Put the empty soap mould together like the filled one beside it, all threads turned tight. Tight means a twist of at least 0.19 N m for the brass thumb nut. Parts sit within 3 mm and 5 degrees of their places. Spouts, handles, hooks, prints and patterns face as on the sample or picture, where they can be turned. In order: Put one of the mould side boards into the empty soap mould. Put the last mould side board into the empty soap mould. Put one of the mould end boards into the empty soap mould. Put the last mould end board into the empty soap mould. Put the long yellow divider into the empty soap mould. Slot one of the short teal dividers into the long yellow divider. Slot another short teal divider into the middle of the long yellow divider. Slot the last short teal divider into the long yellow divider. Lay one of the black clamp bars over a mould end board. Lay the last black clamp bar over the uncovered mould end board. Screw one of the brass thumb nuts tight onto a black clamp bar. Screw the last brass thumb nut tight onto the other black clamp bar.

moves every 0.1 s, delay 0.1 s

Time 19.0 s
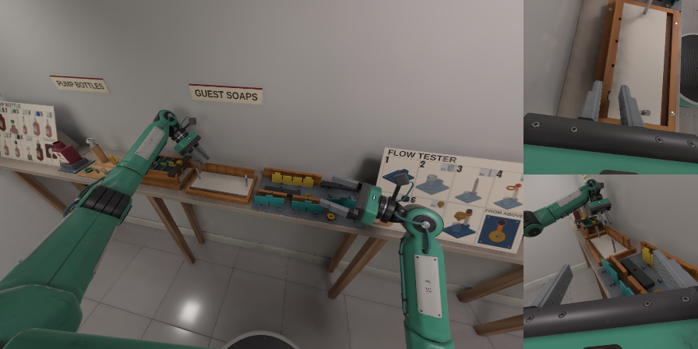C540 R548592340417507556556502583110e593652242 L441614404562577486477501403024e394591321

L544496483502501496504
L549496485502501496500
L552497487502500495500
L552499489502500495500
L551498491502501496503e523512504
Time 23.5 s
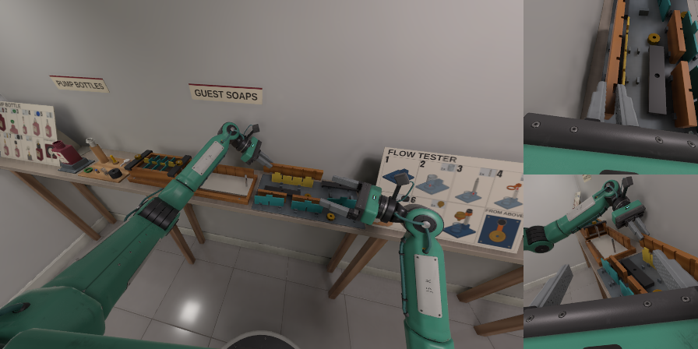C540 R548592340417507556556502583110e593652242 L511612396577563491476516404013e422605324

L499462499
L500465499
L500474499
L500484499500500499500
L499492499
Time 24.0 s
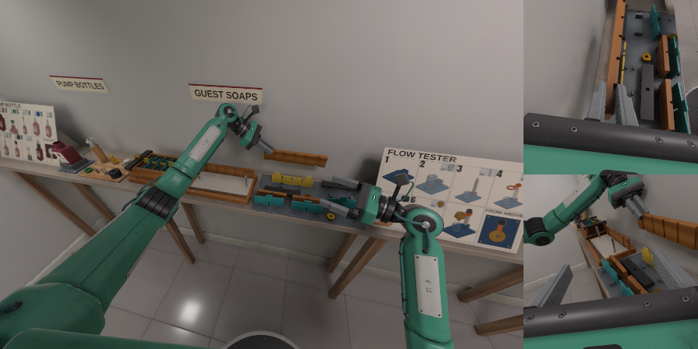C540 R547592340417507556556502583110e593652242 L511596396577563491476516404013e423597328

L499497499
L499499499500500499500
hold
L500498499
L500492499
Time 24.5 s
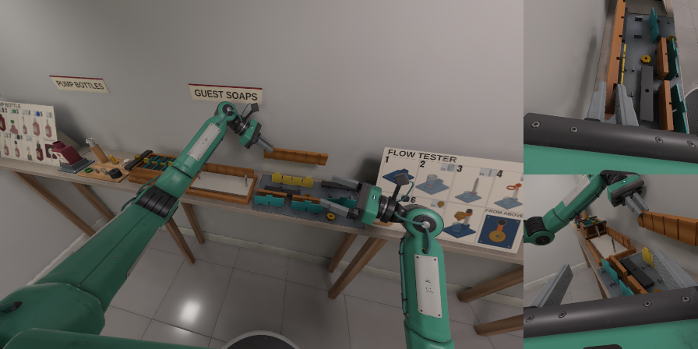C540 R547592340417507556556502583110e593652242 L511595396578563491476516404013e423597328

L500484499
L499475499
L499469498
L498472495500496501500
L497480491500491504500
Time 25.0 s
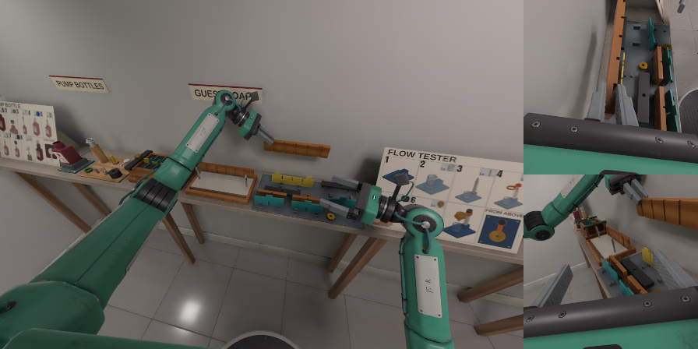C540 R547592340417507556556502583110e593652242 L511584396577563492477516404013e423592330

L494487486500487506500
L492489482500485507500e485503496
L491491480499483507500e485503496
L491493479499483507500e486500497
L490494479498483507500e487498498
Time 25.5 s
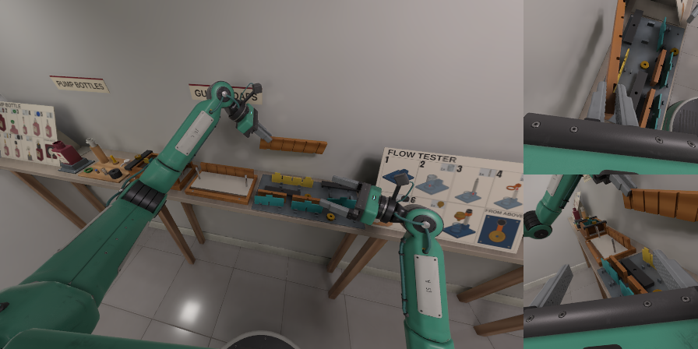C540 R548592340417507556556502583110e593652242 L507579388568572512502515401013e416591329

L489494479498483507500e490496499
L490495480497483507500
L490496480497483507500
L489497480496483506500
L489497480496483506500
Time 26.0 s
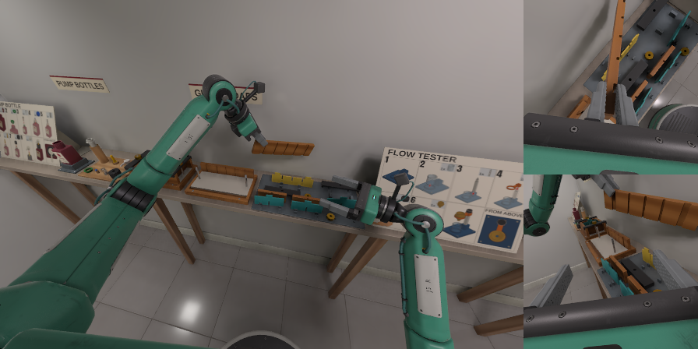C540 R547592340417507556556502583110e593652242 L501577378550582528531513406013e410589328

L490497481496482506500
L490497481496482505500e492479503
L490498482496482504500e484471502
L489498482496482503500e483468501
L490500482496482503500e487467501
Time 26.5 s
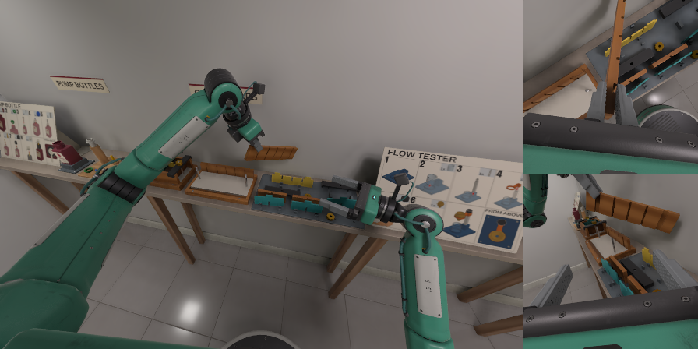C540 R548592340417507556556502583110e593652242 L496576368531588535560511420013e405580329

L490500483496482503500e488468500
L491500484496482502500e489468499
L491500485496482501500e489469498
L491501485496481500500e491470498
L491501486497481500500e494470497
